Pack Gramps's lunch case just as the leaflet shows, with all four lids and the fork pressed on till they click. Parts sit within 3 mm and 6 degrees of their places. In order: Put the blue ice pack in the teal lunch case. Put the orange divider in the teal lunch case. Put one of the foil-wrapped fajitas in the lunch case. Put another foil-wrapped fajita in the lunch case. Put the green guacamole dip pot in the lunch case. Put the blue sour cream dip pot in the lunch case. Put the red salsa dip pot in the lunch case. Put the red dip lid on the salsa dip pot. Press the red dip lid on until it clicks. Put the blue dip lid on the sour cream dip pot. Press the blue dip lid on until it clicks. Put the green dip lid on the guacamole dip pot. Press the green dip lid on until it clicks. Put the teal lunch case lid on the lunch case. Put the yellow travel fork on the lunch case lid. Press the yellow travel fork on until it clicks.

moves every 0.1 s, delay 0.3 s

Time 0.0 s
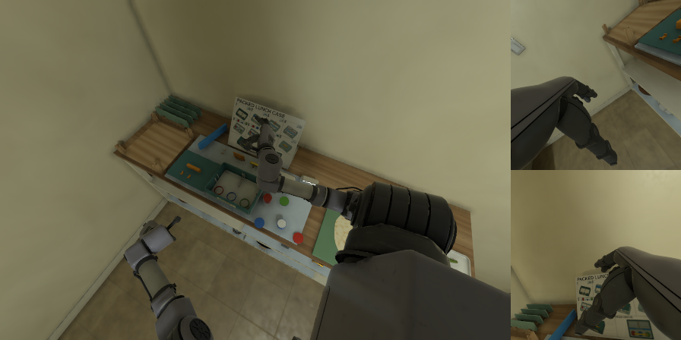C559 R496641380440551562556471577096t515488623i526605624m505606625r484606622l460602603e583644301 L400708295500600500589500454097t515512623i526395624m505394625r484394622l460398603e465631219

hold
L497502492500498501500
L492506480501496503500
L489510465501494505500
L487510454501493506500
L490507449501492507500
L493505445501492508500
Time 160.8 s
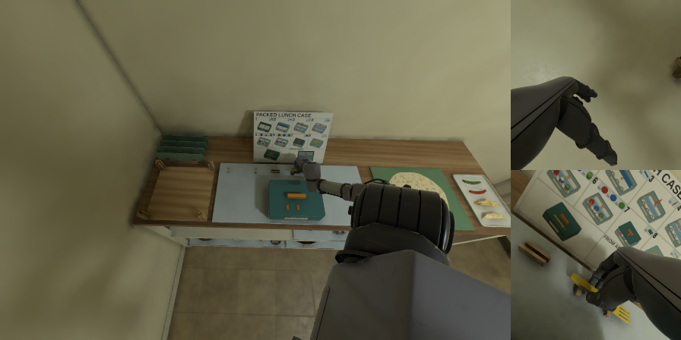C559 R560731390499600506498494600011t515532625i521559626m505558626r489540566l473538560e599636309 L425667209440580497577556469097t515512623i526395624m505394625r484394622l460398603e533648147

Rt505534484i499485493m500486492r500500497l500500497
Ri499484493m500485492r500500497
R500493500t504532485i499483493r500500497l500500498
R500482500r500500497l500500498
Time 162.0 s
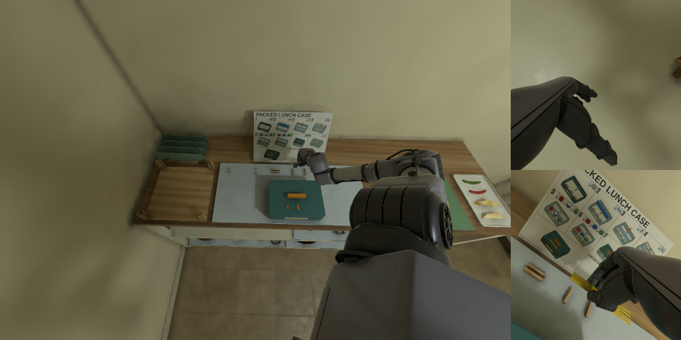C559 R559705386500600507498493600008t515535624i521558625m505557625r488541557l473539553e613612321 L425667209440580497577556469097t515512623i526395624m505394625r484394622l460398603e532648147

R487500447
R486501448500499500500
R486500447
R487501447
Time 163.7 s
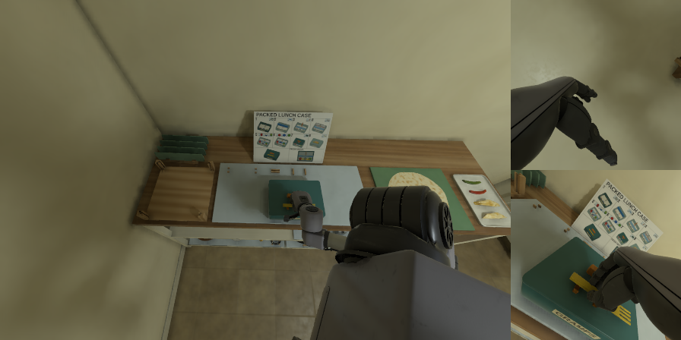C559 R545709330500600507497493600008t515535624i521558625m505557625r488543556l472539551e612634263 L425667209440580497577556469097t515512623i526395624m505394625r484394622l460398603e533648147

R500504500
R500503500
R500502501
R500501502
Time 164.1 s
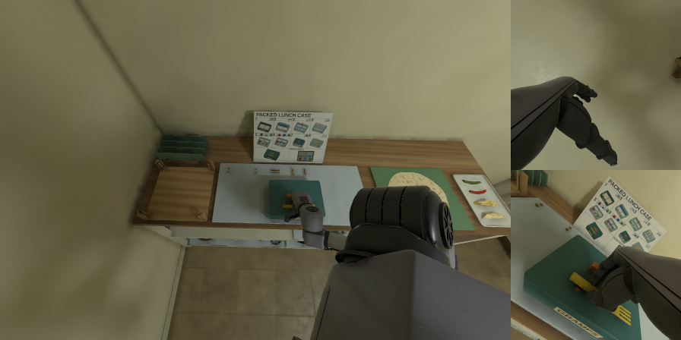C558 R545711329499600505496495600008t515535624i521558625m505557625r488543556l472539551e612634263 L425667209440580497577556469097t515512623i526395624m505394625r484394622l460398603e533648147

R500501503
R500501503
hold
R500500503t506533484l500501499
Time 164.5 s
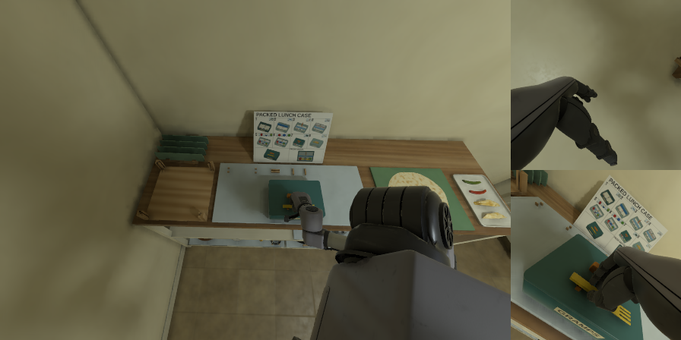C559 R545712330499600505496495600008t515534624i521558625m505557625r488543556l472539551e612634264 L425667209440580497577556469097t515512623i526395624m505394625r484394622l460398603e533648147

R500501502
R500501501
R500502500
R500502500
R500502500
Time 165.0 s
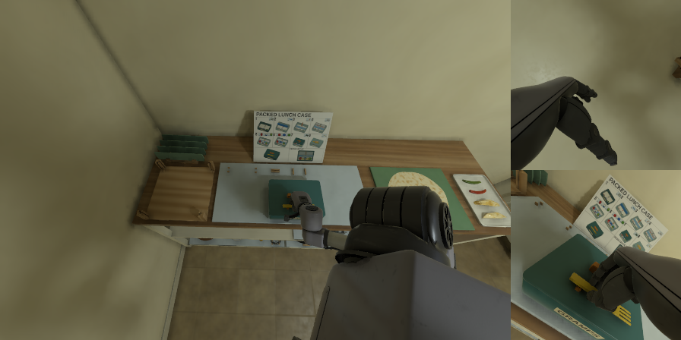C559 R545712330499600504496495600008t515534624i521557625m505556625r488543556l472540551e612634264 L425667209440580497577556469097t515512623i526395624m505394625r484394622l460398603e533648147

R500502500
R500503500
hold
hold
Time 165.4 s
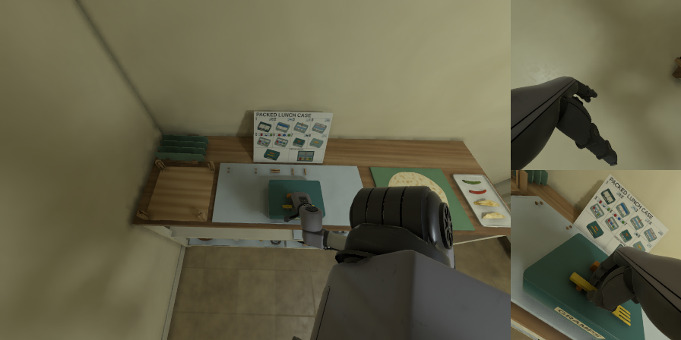C559 R545713330499600505496495600008t515534624i521557625m505556625r488543556l472540550e612634264 L425667209440580497577556469097t515512623i526395624m505394625r484394622l460398603e533648147

R500500500t503525490i499488495m500489495
R500499500t501509498i500496499m500496499
R500499501t500499500i500501500m500500499
Rm500500499 L500500500
Rt500500499m500501499
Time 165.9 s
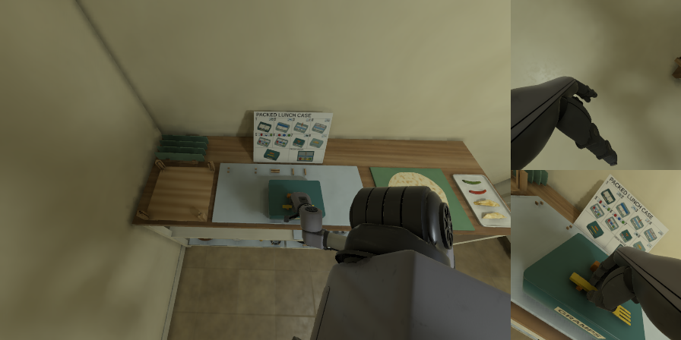C559 R545713330499600505496495600008t515534624i521558625m505557625r488543556l472540550e612635264 L425667209440580497577556469097t515512623i526395624m505394625r484394622l460398603e533648147

R500499500i500501500m500501500
R500496500t500498500i500503500m500503500
R500493500t500495500i501507500m500507500r500499503l500499502
R500491500t500495500r500499505l501498505
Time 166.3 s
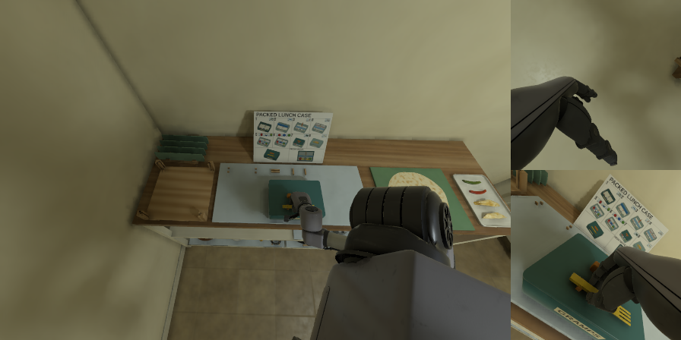C559 R545712330499600505496495600012t515531624i521559625m505558625r488543556l472540550e612634264 L425667209440580497577556469097t515512623i526395624m505394625r484394622l460398603e533648147

R500490500t500497500r500499505l501498506
R500494498m500502500r500499505l500498505
R501498497t500502501i500499501m500499501r500498506l500499505
Rt500505500i500496500m500496500
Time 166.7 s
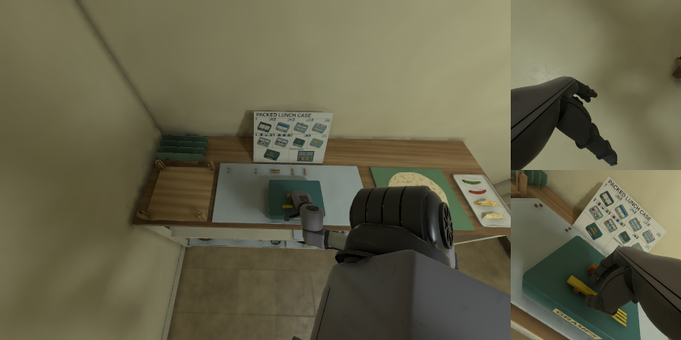C559 R545709330499600505496495600023t515527624i522565625m505565625r488542560l473539554e613634264 L425667209440580497577556469097t515512623i526395624m505394625r484394622l460398603e533648147

R500501499t500505500i500495500m500496500
Rt500505500i499494500m500495500
Rt500504500i500495500m500496500
Rt500504500i499494500m500496500
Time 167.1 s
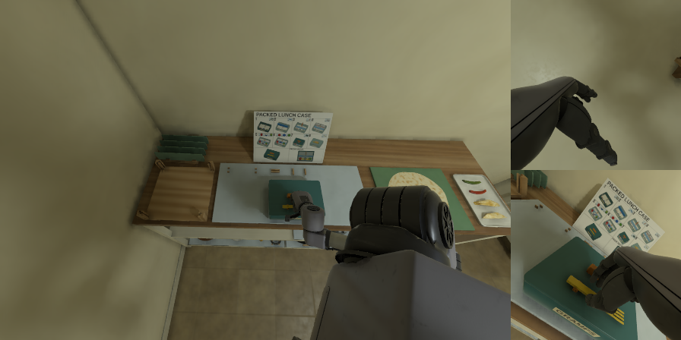C559 R546708329499600505496495600019t515529624i522564625m505563625r489540566l473537560e613633263 L425667209440580497577556469097t515512623i526395624m505394625r484394622l460398603e533648147

Rt500504500i499494500m500495500
Rt500504500i499494500m500496500
Rt500504500i500495499m500495500
Rt500504500m500495500
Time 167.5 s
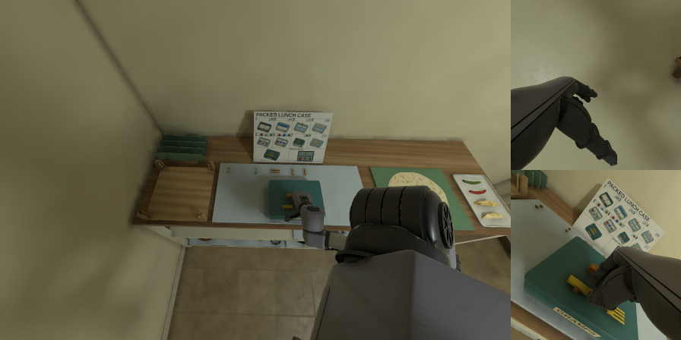C559 R545709329499600505496495600008t515534624i521557626m505558625r489540566l473537560e613633263 L425667209440580497577556469097t515512623i526395624m505394625r484394622l460398603e533648147

Rt500504500i500498500
Rt500505500
R501502500t500504499i500497499m500498499l500500499
R501504500t502516494i499491496m500493496r500501498l500500498
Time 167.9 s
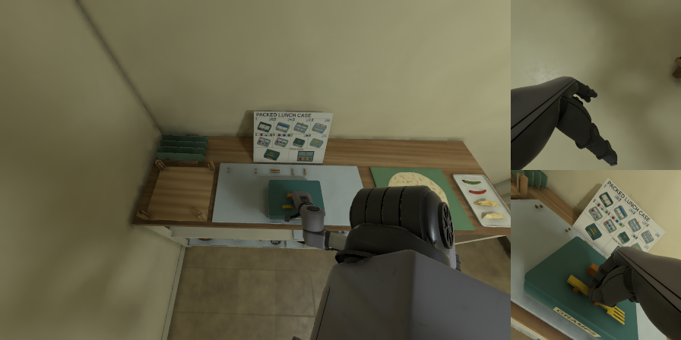C559 R545709329499600505496495600000t515539624i521551625m505552625r489540566l473537560e613633263 L425667209440580497577556469097t515512623i526395624m505394625r484394622l460398603e533648147

R500505500t502518493i499490496m500492496r500500497l500500497
R500505500t501509497i500495498m500496499r500500497
R500505500t501503499i500497499m500499500r500500497l500500497
R500505500t501502499i500498499m500499500r500500497
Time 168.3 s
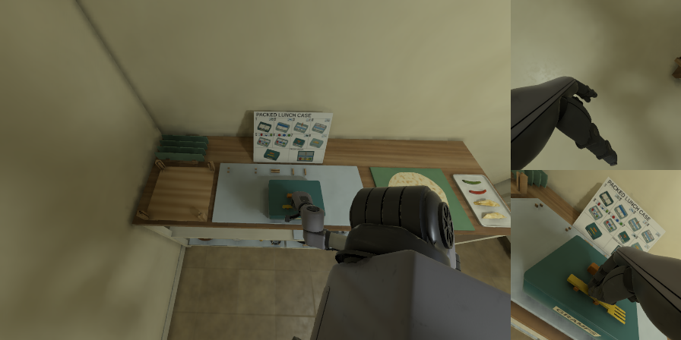C559 R546710329499600505496495600000t515542624i521551625m505549624r489540565l473537558e613633263 L425667209440580497577556469097t515512623i526395624m505394625r484394622l460398603e533648147

R500507499t501508497i500495499m500497499l500501498
R500509499t501510497r500501499
R501511498t502511496i500496498m500498498l500501500
R501512498t502512496i500495498m500497498
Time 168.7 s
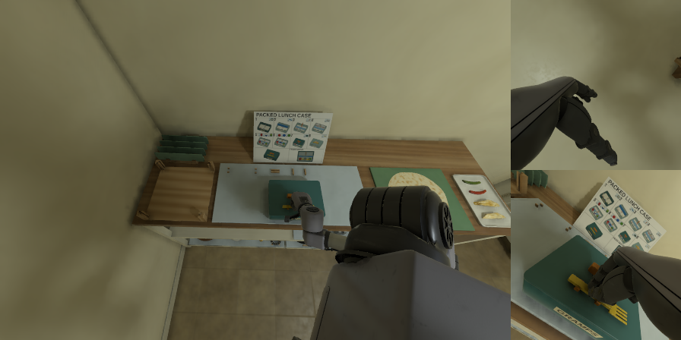C558 R545711329499600505496495600000t515540624i521550625m505548624r489540561l473537555e612634263 L425667209440580497577556469097t515512623i526395624m505394625r484394622l460398603e533648147

R500500499500500500500t502514495m500496498
R500500499t502515495i500495498
R500501499500500500500t502512496i500496498m500497499
Rm500498499
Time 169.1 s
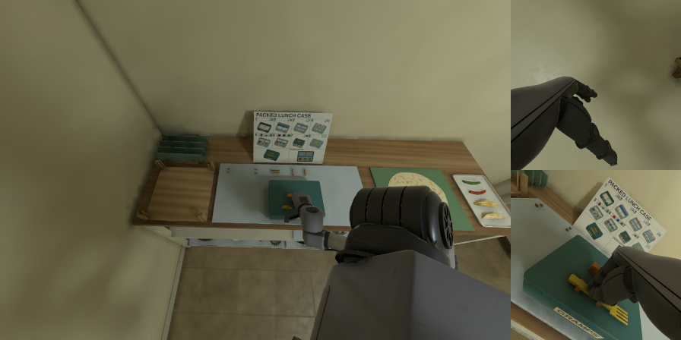C558 R545711329499600505496495600000t514541624i520548625m505548624r488541561l473538555e612634263 L425667209440580497577556469097t515512623i526395624m505394625r484394622l460398603e533648147

Ri500497498
hold
R501499500t502514495i500496498m500497498
R501488499i500495498
R501474499t503515495
R500462497t502507497i500502500m500503500r500500501l500500501
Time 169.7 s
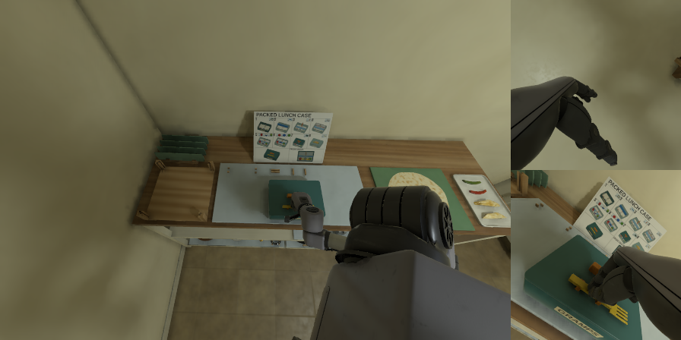C558 R545711329499600505496495600000t514541624i521548625m505548624r488541561l473538555e612634263 L425667209440580497577556469097t515512623i526395624m505394625r484394622l460398603e533648147

R499455493t502506499i500501500m500501501r500499503l500499503
R499452485t501498500i501507500m500506501r500499505l500499504
R500456480t501494500i501508500m500509501
R500463480t501490500i501511501m500512501l500500502
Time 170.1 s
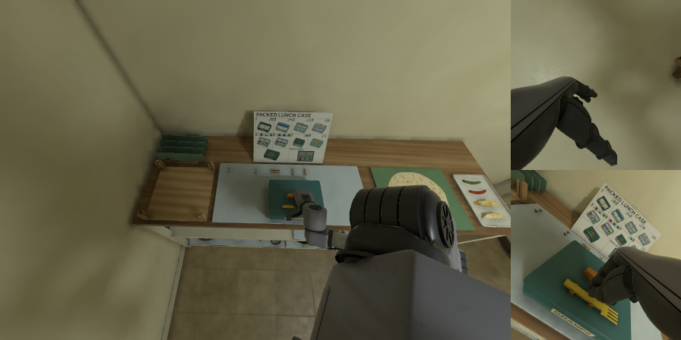C559 R546701328499600505496495600000t514541624i521549625m505549624r488541561l473539555e616630264 L425667209440580497577556469097t515512623i526395624m505394625r484394622l460398603e533648147

R499471484t500488500i501513500m500512500
R499483490t500488500i501513500m500512500
Rt500489500i501512499m500511500
Rt500489500i501511500m500511500
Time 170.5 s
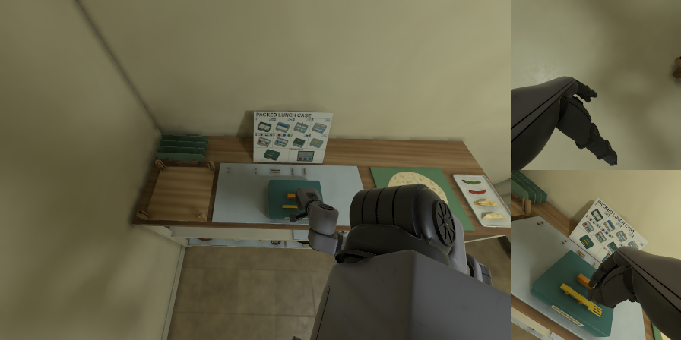C559 R546683321499600505496495600007t515536624i521557625m505558625r489540566l473538559e618625254 L425667209440580497577556469097t515512623i526395624m505394625r484394622l460398603e533648147

Rt500489500i501511500m500511500
R500500500t500488500i501511500m500511500
Rt500488500i501511500m500511500
Rt500488500i501511500m500511500
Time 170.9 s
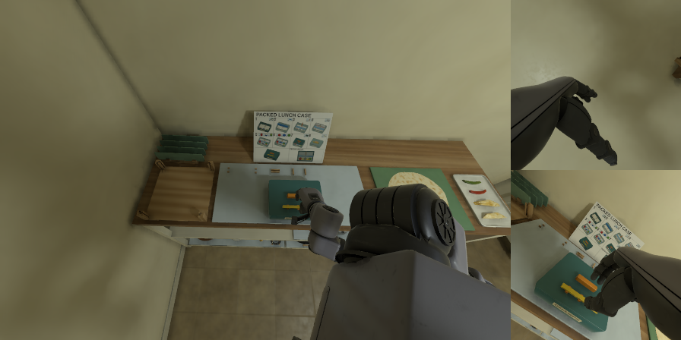C559 R545678319499600505496495600036t515522624i523573625m505572625r489540566l473538560e616625247 L425667209440580497577556469097t515512623i526395624m505394625r484394622l460398603e533648147

Rt500489500i501511500m500511500
Rt500489500i501511500m500511500
Rt500489500i501510500m500511500
Rt500489499i501510499m500511500
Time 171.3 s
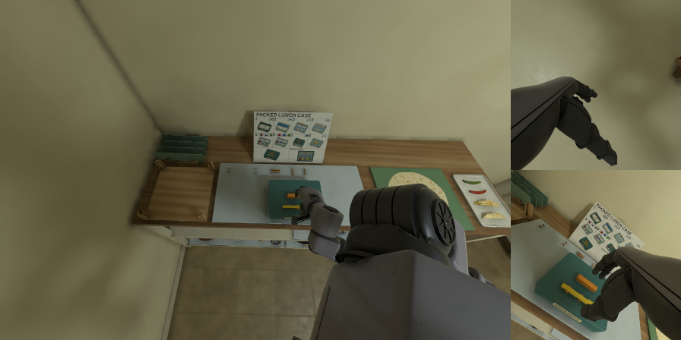C559 R545678319499600505496495600064t515507624i524587625m505587625r489540566l473538560e616625248 L425667209440580497577556469097t515512623i526395624m505394625r484394622l460398603e533648147

Rt500492498i501508499m500509500
hold
hold
hold
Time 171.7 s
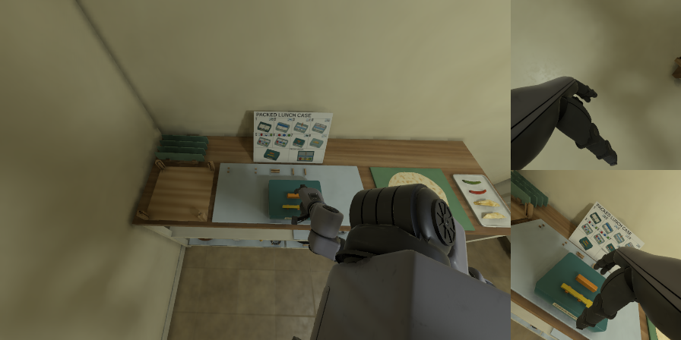C559 R545678319499600505496495600093t515492624i525601625m505601625r489540566l473538560e616625248 L425667209440580497577556469097t515512623i526395624m505394625r484394622l460398603e533648147

hold
hold
hold
hold
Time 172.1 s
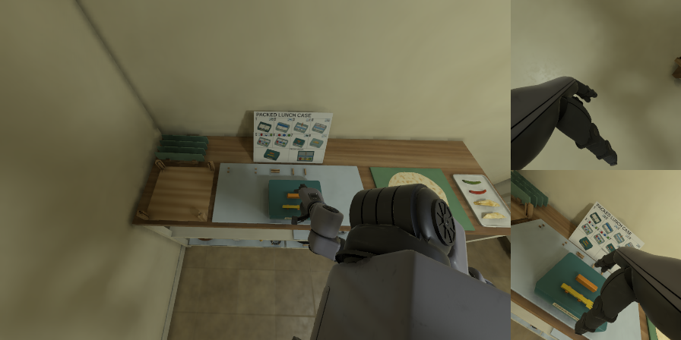C559 R545678319499600505496495600096t515488623i526606624m505606625r489540566l473538560e616625248 L425667209440580497577556469097t515512623i526395624m505394625r484394622l460398603e533648147

hold
hold
hold
hold
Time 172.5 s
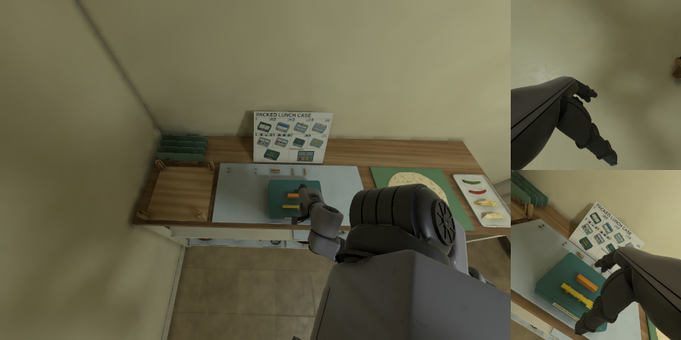C559 R545678319499600505496495600096t515488623i526606624m505606625r489540566l473538560e616625248 L425667209440580497577556469097t515512623i526395624m505394625r484394622l460398603e533648147

hold
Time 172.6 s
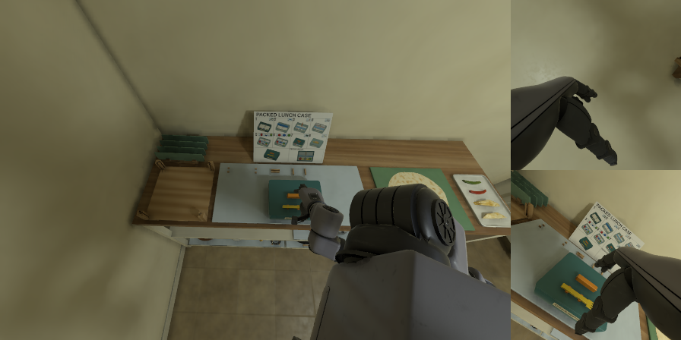C559 R545678319499600505496495600096t515488623i526606624m505606625r489540566l473538560e616625248 L425667209440580497577556469097t515512623i526395624m505394625r484394622l460398603e533648147

hold
hold
hold
hold
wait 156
done
